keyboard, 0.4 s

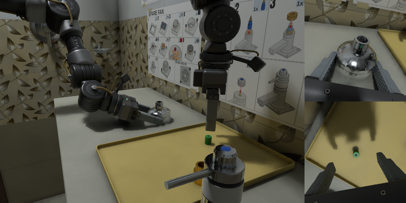R 138 191 475, 0 100 0, -26 0 -97, 84. L 10 250 640, 92 37 15, 17 0 -99, 71. Camera 264, 0 30 95, 100 1 0

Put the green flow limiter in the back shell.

R> a1 f8 s1 x40 L> x9
